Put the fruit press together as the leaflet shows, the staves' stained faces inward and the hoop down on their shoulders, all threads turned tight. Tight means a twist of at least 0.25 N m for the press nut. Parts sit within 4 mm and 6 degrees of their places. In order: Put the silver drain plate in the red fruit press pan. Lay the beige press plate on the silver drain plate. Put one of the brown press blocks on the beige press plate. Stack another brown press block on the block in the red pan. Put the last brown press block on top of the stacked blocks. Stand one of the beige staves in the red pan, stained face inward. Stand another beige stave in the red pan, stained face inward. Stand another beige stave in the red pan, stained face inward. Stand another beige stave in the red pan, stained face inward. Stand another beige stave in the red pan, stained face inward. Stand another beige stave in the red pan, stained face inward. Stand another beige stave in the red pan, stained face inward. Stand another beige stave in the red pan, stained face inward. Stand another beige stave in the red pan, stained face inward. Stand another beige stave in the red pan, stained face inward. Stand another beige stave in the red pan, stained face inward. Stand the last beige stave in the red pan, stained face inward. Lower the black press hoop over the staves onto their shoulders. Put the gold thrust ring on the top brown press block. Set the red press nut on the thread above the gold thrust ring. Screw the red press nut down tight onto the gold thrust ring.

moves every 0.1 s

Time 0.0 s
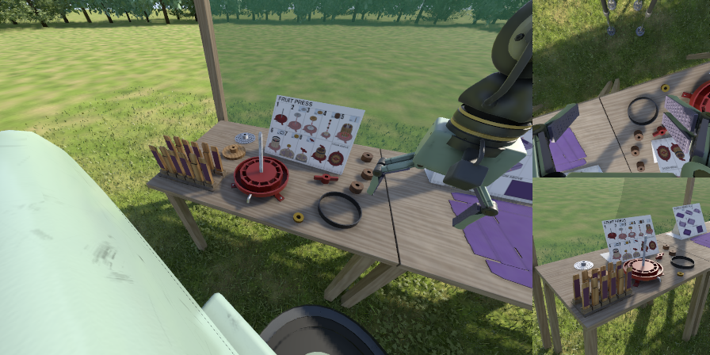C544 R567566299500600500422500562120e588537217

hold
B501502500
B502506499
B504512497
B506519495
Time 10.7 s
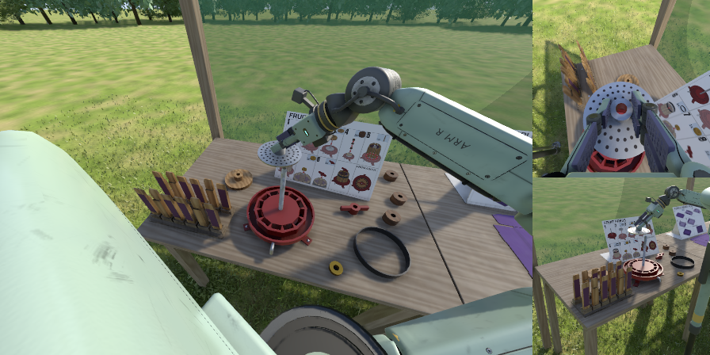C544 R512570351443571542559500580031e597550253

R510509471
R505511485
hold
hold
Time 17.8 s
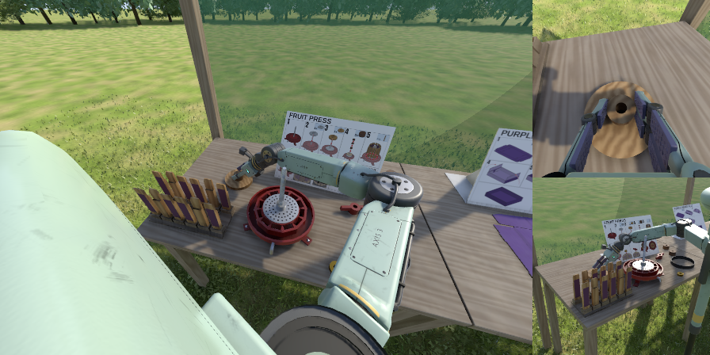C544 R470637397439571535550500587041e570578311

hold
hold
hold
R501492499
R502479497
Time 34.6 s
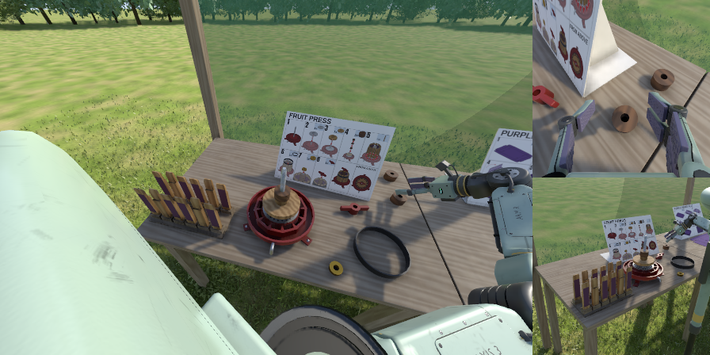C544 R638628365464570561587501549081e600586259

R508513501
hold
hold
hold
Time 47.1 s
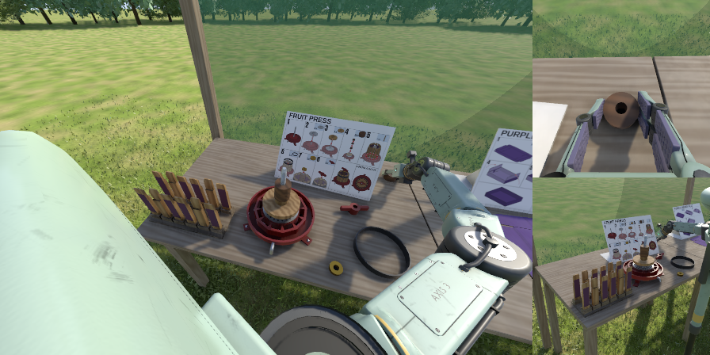C544 R648641400519571568596500473051e594583280

hold
hold
R500498500
R500486498
R498473494
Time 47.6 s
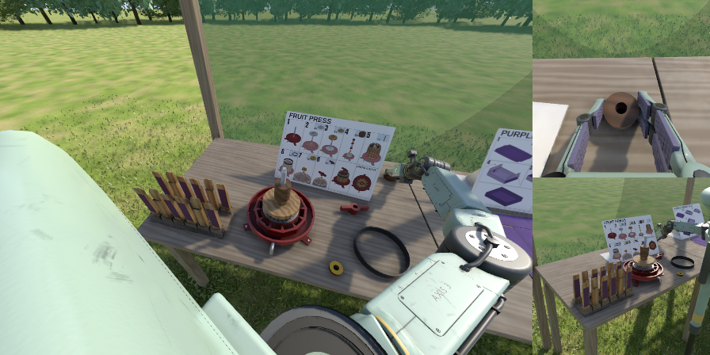C544 R648639400519571568596500473050e594581279

R493460485
R486456477500499500500
R480456471500496500500
R475459468500493500500
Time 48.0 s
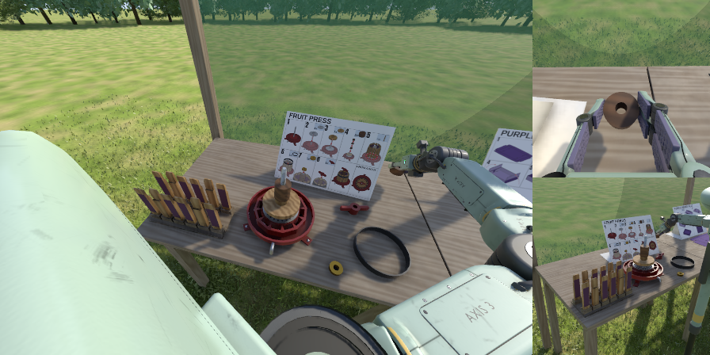C544 R643623392519571568597499474050e598568267

R470462467500490501500
R466465468500488501500
R462467469500486501500
R460469470500486501500
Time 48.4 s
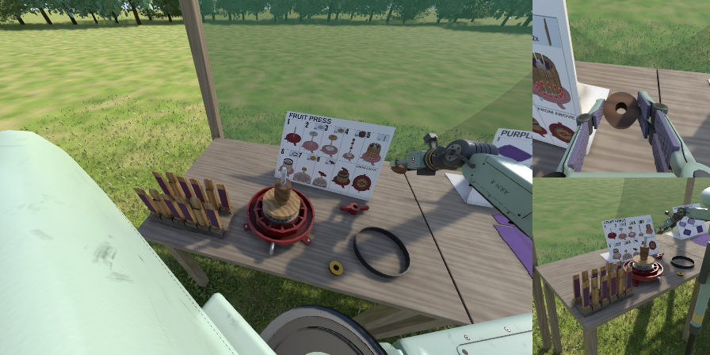C544 R630608379508570570599499489050e600559249

R458470471500486501500
R457473473500486501500e497490469
R455473474500486501500
R453474475500486501500
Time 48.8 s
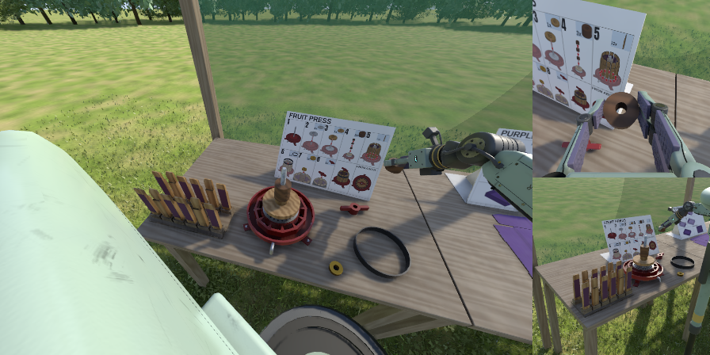C544 R613597367495570571600499507050e598554235

R451475476500486501500
R451477478500486501500
R449478479500486500500
R449479481500486500500
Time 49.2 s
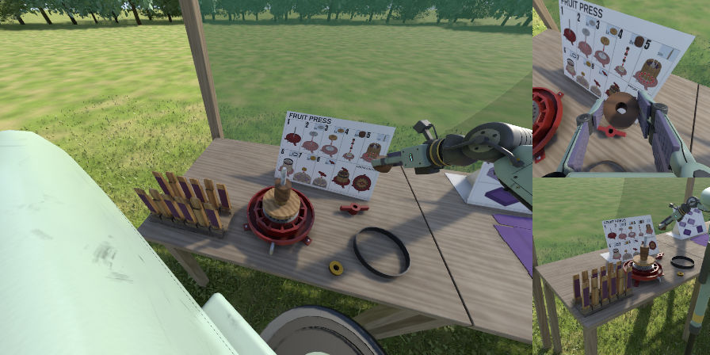C544 R593587358482571569597499526050e596552226

R447479482500486501500
R447480484500486501500
R447481485500486501500
R444482486500486501500
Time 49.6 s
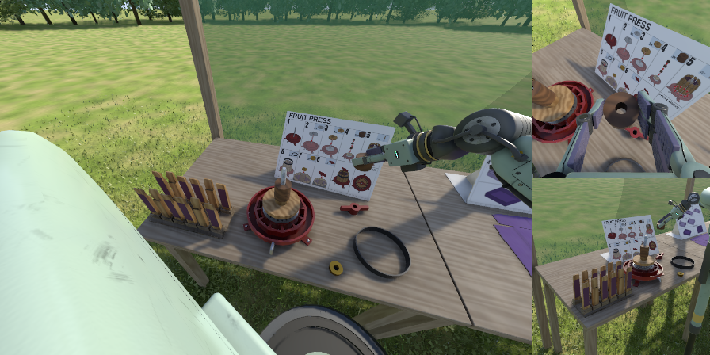C544 R571579351470571564590499543050e595551222

R445483487500487501500
R443484489500486500500
R444486491500487500500
R443487492500487501500
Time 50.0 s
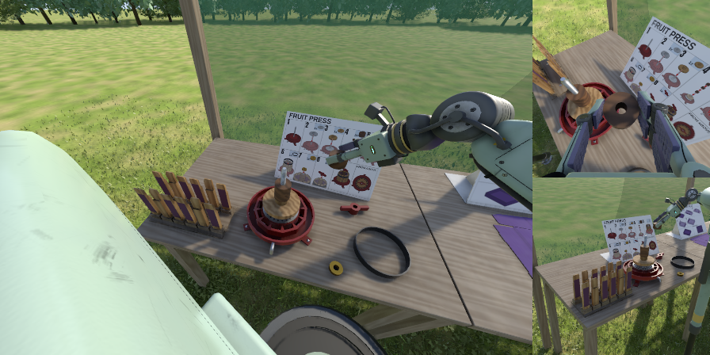C544 R549573346459571557581499559050e595548225

R442489493500488501500e499489517
R444492495500491501500e498487519
R445497497500494500500e500493524
R450502498e503502527
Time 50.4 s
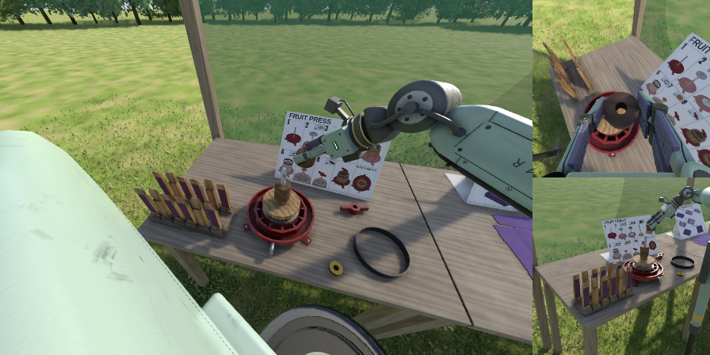C544 R525570344452571551573500569050e595544233

R464508500e504507523
R478511500e503506514
R491508500500500501500
R497503500
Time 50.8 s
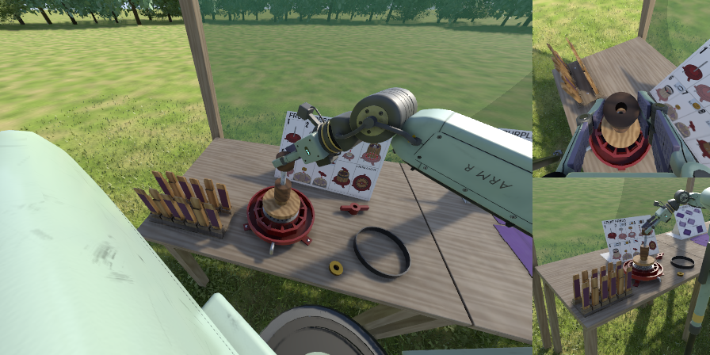C544 R515573344451571551572500569050e596546240

R500500500
hold
hold
R500504500
R500509501500500499500
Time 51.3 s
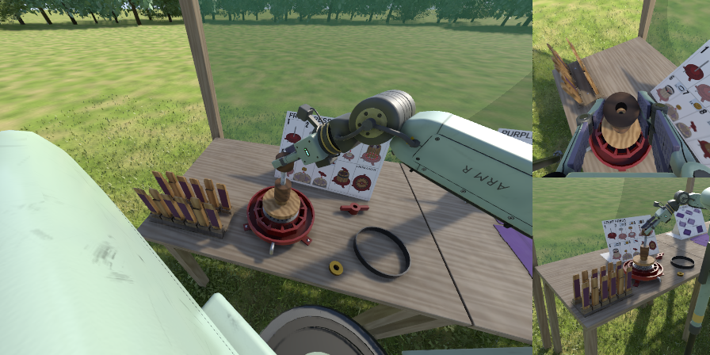C544 R514574344451571551572500569050e596546240

R501511501
R501512500
R500517500
R500523500
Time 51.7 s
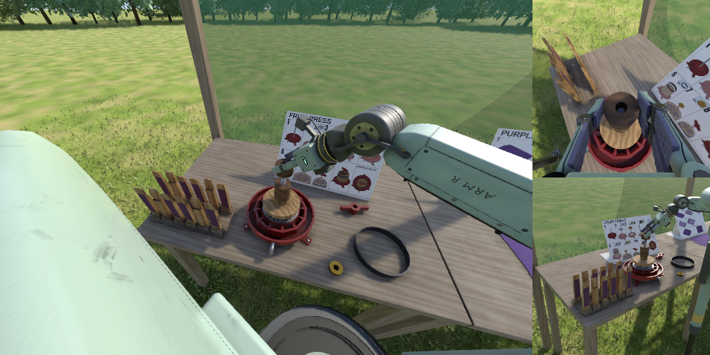C544 R514581344452571551572499569050e596547240

R500526500
R500527501
R500521501
R501514500
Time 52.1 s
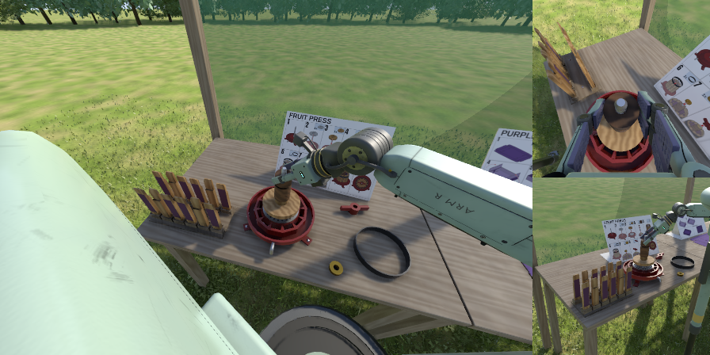C544 R514590344452571551572499569050e597549239

R501506500500500500504
hold
hold
hold
hold
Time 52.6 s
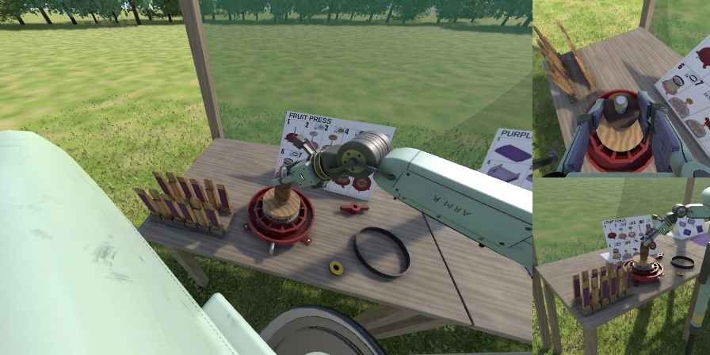C544 R514591344451571551572500569050e597550239

R500500500500500500523
R500499500
R500498500
R500495500
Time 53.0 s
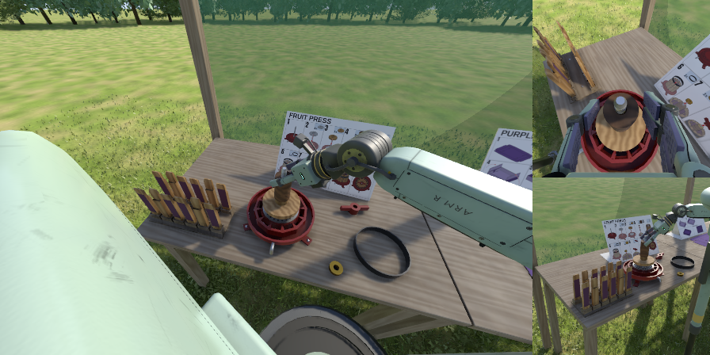C544 R514591344451571551572500569073e597550239

R501488500499499499500
R499479500497498497500
R491473505495495494500
R480473510492491491500e492486549
